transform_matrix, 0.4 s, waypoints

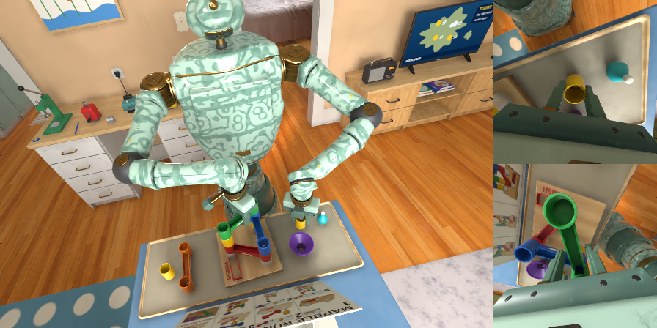R 437 -56 167, 1 -1 -100, -83 -55 0, 40. L 424 144 48, -1 0 -100, 53 85 0, 36. Base. Camera 883 -35 814, -72 4 -69, 18 98 -13
right matrix: 0.553 -0.833 0.009 0.437 -0.833 -0.553 -0.005 -0.056 0.009 -0.004 -1.000 0.167; gripper: 0.040
left matrix: -0.850 0.527 -0.007 0.424 0.527 0.850 0.004 0.144 0.007 0.000 -1.000 0.048; gripper: 0.036
base: 0.000 0.000 0.000

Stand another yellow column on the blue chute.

right matrix: 0.610 -0.792 0.008 0.442 -0.792 -0.610 0.003 -0.071 0.003 -0.008 -1.000 0.208
left matrix: -0.850 0.527 -0.006 0.433 0.527 0.850 0.004 0.136 0.007 0.000 -1.000 0.091; gripper: 0.000
